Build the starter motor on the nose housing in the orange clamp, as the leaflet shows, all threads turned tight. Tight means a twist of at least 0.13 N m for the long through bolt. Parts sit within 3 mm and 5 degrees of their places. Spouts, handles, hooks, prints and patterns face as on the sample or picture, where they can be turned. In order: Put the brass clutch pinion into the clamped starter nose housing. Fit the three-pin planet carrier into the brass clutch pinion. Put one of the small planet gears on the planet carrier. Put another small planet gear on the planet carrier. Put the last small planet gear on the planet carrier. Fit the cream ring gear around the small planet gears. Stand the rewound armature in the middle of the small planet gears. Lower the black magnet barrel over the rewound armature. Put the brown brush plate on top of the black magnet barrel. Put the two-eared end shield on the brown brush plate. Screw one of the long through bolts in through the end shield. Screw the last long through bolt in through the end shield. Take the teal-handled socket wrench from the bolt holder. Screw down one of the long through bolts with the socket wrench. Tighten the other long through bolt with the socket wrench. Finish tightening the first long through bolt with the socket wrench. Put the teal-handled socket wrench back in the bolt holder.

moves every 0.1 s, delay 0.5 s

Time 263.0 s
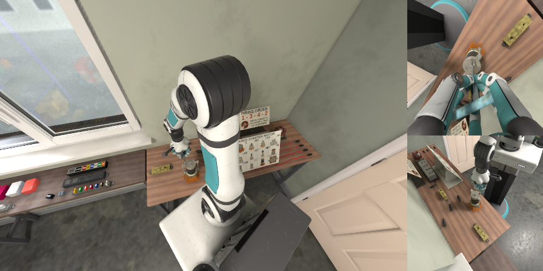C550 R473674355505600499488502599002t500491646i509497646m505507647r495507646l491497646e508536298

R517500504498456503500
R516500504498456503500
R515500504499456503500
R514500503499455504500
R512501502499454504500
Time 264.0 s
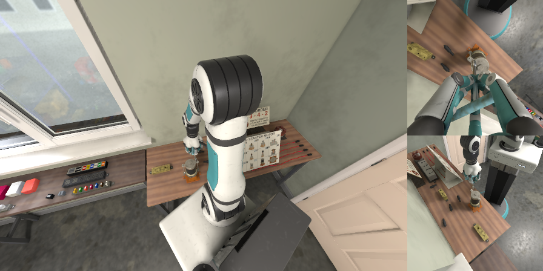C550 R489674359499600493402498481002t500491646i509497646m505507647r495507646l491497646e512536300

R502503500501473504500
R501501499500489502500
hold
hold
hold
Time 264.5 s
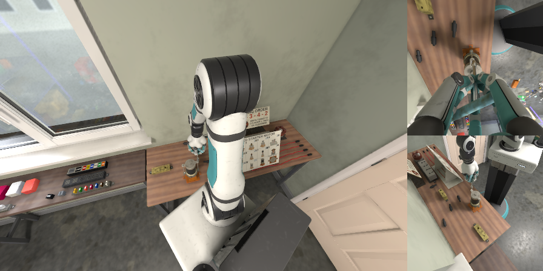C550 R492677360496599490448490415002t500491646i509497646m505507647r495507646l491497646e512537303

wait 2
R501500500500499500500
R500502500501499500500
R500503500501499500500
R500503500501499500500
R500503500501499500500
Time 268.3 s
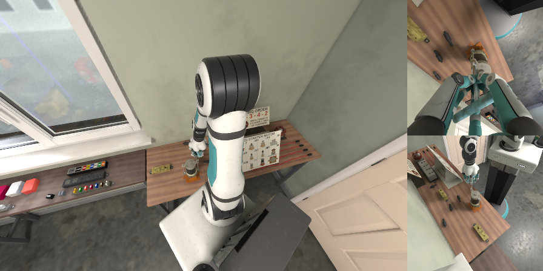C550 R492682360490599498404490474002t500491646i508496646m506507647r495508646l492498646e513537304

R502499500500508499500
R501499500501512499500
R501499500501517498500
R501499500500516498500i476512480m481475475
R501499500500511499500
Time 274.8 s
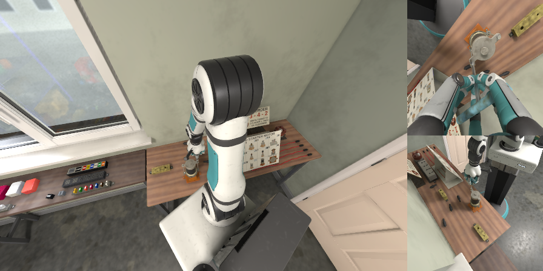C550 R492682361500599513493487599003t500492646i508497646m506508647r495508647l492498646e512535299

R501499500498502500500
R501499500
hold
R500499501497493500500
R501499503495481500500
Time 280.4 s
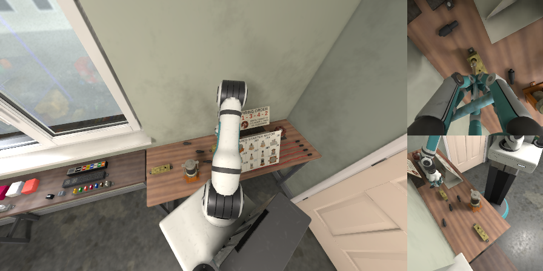C550 R537715419503600501408503461002t500491646i509498646m505507646r495507646l492498646e527574354

R499500499501504499500
R500499499500504499500
R500499499500503499500
R500499498500503499500
R500499498501503499500t499518488i474505481l526511479
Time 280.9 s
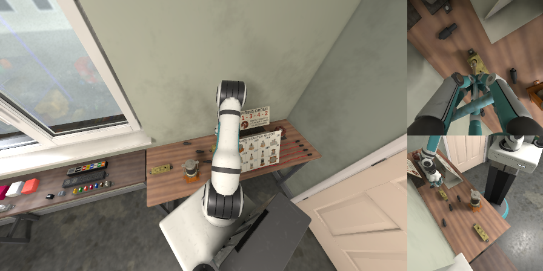C550 R537716419506600502406506466002t500491646i509498646m505507646r495507646l492498646e526574354

R500499498501502499500
R500500499
R499501499
R498500498
R498499498
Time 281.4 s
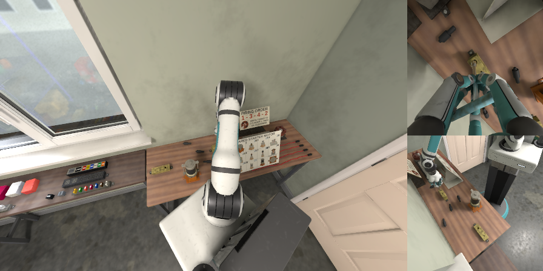C550 R537716419508600502404508472002t500491646i509498646m505507646r495507646l492498646e526574354

R498499498
R499500498500500501500
R501501499
R503501500500500501500
R504502500
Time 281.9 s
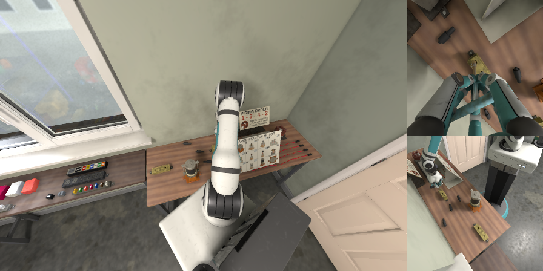C550 R537717419509600502404509473002t500491646i509497646m505507646r495507646l492498646e525575354

R503503500500500501500
R502503499
R502502499500500501500
R503502499499500503500
R503502499499500504500
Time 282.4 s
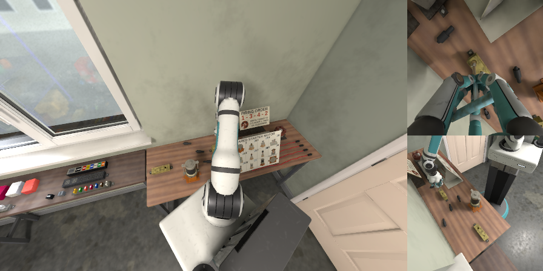C550 R537718419507600502404508473002t500491646i509497646m505507646r495507646l492498646e526576355

R503501499
R501499499500500501500
hold
hold
R503499500500500504500t499518488l526510479
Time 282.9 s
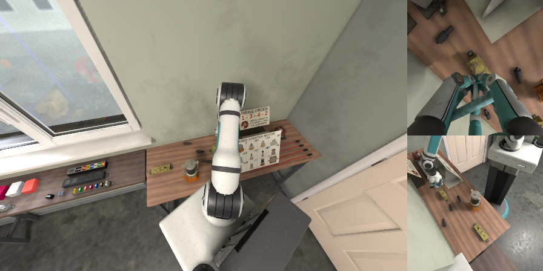C550 R538720420504600501404504473002t500491646i509497646m505507646r495507646l492498646e529578356

R506501501499500507500
R507504500498500507500
R504507499499500505500
R501510499500500503500
R500511499
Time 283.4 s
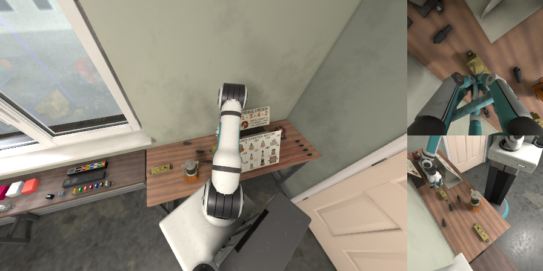C550 R539721420501600500404501473002t500491646i509497646m505507646r495507646l492498646e530579356

R500511498
R500509498
R500507499
R501504499
hold
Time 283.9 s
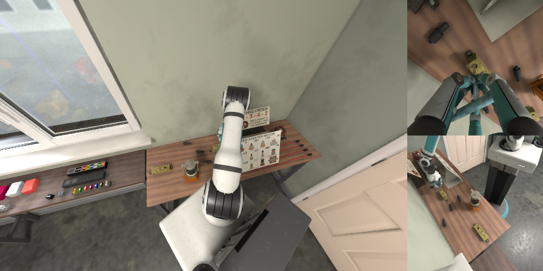C550 R540725420492600498404491473002t500491646i509497646m505507646r495507646l492497646e534584358

R500500499
hold
hold
Rt499514491i480505486m486479481r516482483l520507485
Rt500505497i493502496m495492495r506493495l507503496
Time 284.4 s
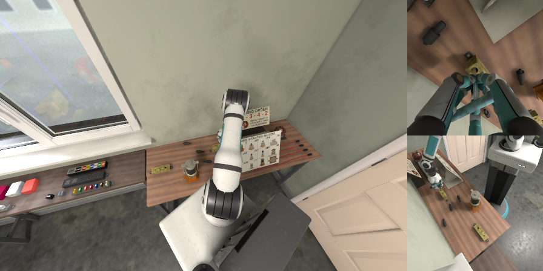C550 R541729420492600498404491473002t500491646i509497646m505507646r495507646l492497646e534586359

Rt500499500i501500500m501500500r499500500l499500500
Rr500501500
Rm500500499r500501499
Rt500500499i500500499m500500499l500500499
Rt500497499i502499499m501502499r499502499l498500499
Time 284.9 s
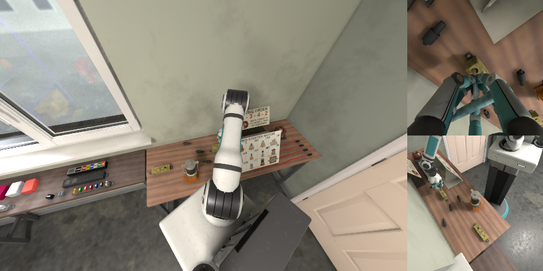C550 R541730420492600498404492473003t500490646i509497646m506507646r495507646l491497647e534587359

Rt500493499i506497499m504506499r496506499l493498499
Rt500488500i511496500m507510499r493509500l488497499
Rt500488500i512496500m507510500r493510500l488496500
Rt500489501i512496501m507510501r493510501l488496501
Rt500490501i511496501m507509501r493509501l489496501
Rt500490501i511496501m507509501r493509501l489496501
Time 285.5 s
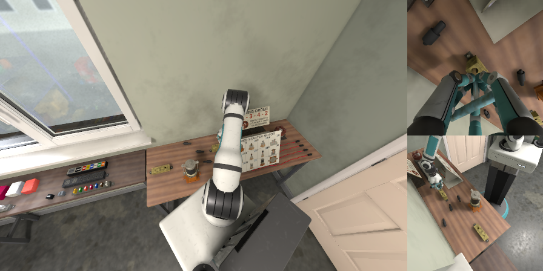C550 R541730420492600498404492473011t500486646i513496646m508511646r493511646l488496646e534587359

Rt500493500
hold
Ri502500500m501502500
hold
hold
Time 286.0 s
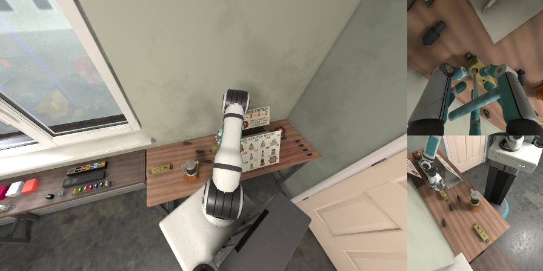C550 R541730420492600498404492473045t500469647i529490647m518524647r482524647l471491646e534587359

R502490499501500496500
R504481500501499492500
R503471501501499494500
R502466499501499497500
R502459499
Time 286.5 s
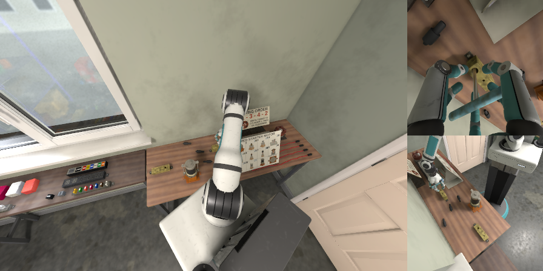C550 R541730420492600498404492473054t500465646i534489647m521528647r480528647l466489647e534587359

R500456499
R500459499
R500465499
R500473499
R500479499
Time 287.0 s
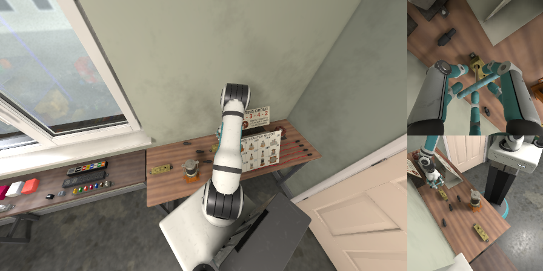C550 R542715421500600500404500472054t500465646i534489647m521529647r480528647l466489647e531575354

R500489498
R500496498
hold
R500499499
hold
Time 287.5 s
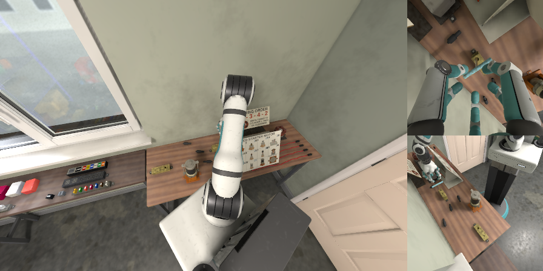C550 R542698421500600500404500472054t500465646i534489647m521529647r480528647l466489647e530566347

hold
hold
hold
hold
hold
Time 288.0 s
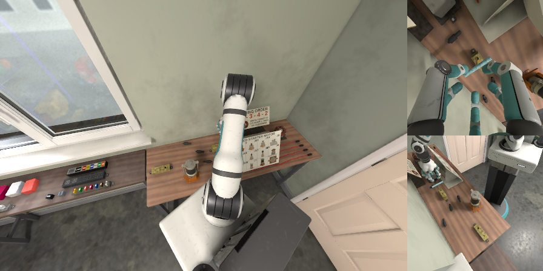C550 R542697421500600500404500472054t500465646i534489647m521529647r480528647l466489647e530565347

hold
hold
hold
hold
hold
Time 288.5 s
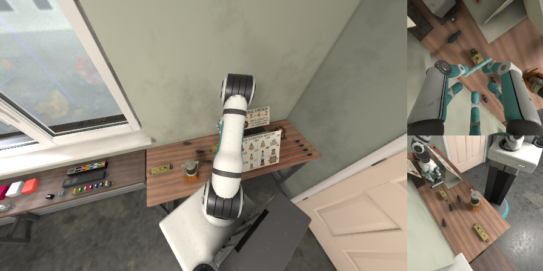C550 R542697421500600500404500472054t500465646i534489647m521529647r480528647l466489647e530565347

done
